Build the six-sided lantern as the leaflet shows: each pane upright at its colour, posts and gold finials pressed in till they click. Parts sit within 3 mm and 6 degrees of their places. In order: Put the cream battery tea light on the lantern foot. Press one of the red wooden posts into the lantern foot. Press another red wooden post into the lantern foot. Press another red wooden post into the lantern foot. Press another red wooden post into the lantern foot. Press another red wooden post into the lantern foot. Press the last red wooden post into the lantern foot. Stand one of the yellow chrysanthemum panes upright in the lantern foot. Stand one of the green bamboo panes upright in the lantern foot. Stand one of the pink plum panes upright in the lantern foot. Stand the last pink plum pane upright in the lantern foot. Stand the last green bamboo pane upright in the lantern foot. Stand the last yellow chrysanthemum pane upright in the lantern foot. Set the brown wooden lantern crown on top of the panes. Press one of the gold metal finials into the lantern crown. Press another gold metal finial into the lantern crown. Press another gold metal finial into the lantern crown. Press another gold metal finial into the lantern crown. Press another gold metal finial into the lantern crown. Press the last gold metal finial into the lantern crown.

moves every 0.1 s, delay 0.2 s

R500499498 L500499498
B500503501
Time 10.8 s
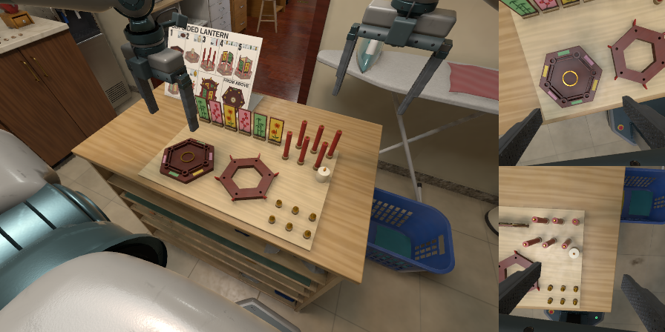C551 R565571360500600500586500449128e613532296 L450590368500600500586500449128e374509332 E531550

B499509503
B498519505
B497529507
B496538510
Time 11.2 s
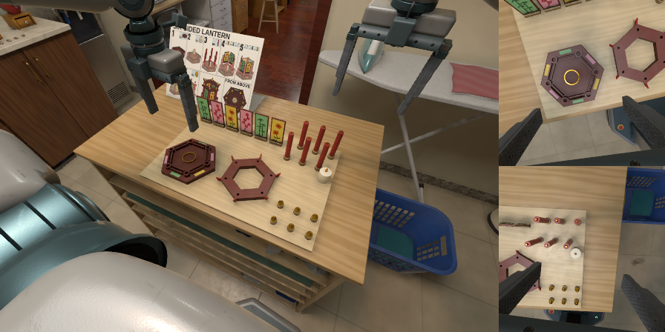C551 R564571361500600500586500449128e611532297 L450590368499600500586500449128e373509333 E531550

B495546512
B494553514
R500499499 B493558516
B493562517
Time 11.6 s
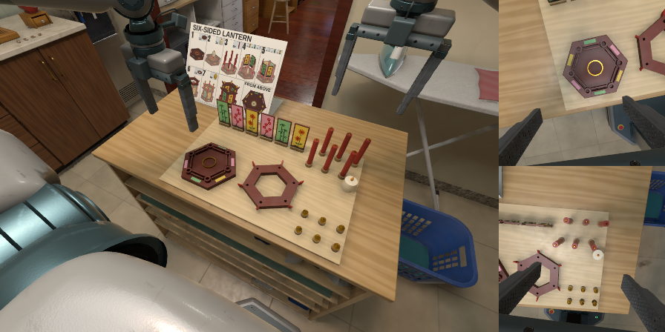C551 R564571361500600500586500449128e612532296 L450590368500600500586500449128e373509332 E531550

B492565518
B492567518
B492567518
B493566518
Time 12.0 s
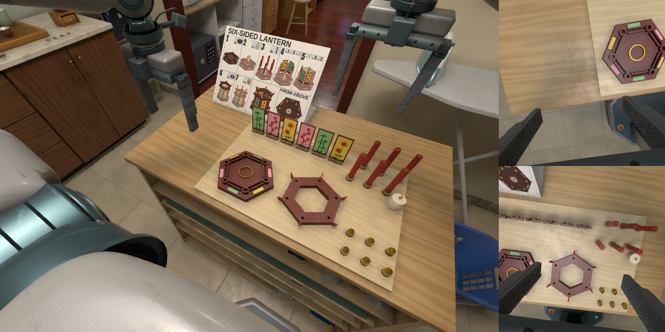C551 R565571361500600500586500449128e612532296 L450590368500600500586500449128e374509332 E531550

B493563517
B494558516
B494552514
L502498498 B495546513
